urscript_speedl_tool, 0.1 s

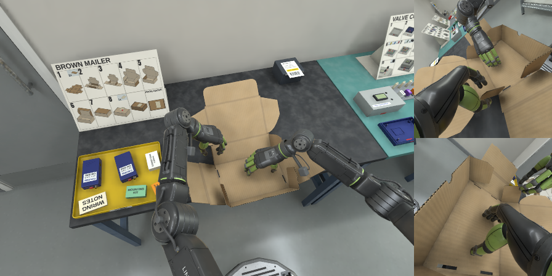R 208 832 377, -1 100 0, -100 -1 -10, 85, tips 15 -3 125, 21 96 125, 4 97 125, -12 97 122, -28 97 106. L 12 735 414, 0 100 -4, -98 -1 -21, 33, tips 15 -23 124, 24 -71 126, 6 -71 125, -10 -40 66, -21 -39 60. Base. Camera 848, -1 84 54, 100 1 0

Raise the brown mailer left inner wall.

speedl(in_tool([0.000, 0.000, 0.000, 0.00, 0.00, 0.00]), a=5) # right
rq_move(22) # right
set_thumb([0.000, 0.000, 0.000]) # right
set_index([0.000, 0.000, 0.000]) # right
set_middle([-0.002, -0.010, 0.004]) # right
set_ring([0.000, 0.000, 0.000]) # right
set_little([0.000, 0.000, 0.000]) # right
speedl(in_tool([0.002, -0.001, 0.067, 0.00, 0.00, 0.00]), a=5) # left
rq_move(181) # left
set_thumb([-0.004, 0.056, 0.008]) # left
set_index([0.004, -0.027, 0.004]) # left
set_middle([0.000, -0.028, 0.010]) # left
set_ring([0.000, 0.000, 0.013]) # left
set_little([0.000, 0.000, 0.000]) # left
set_base([0.000, 0.000, 0.00])
